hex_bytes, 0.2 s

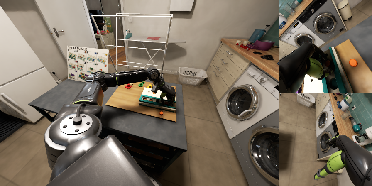R 473 162 -42, 0 100 0, 71 0 71, 96, tips 15 -12 123, 21 106 124, 4 106 125, -13 107 122, -28 104 102. L 179 452 412, 4 100 0, -98 4 19, 18, tips 15 -23 124, 16 -68 125, 6 -43 74, -10 -40 66, -21 -39 59. Base. Head 45 42. Camera 506, 0 67 74, 100 0 0

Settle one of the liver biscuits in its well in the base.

8007FC7FE80080080000080080080080080080080080080080080080080080080080780081D800800800DED8017E880B80081E80A7FF80E806800800800800800800800800800800800
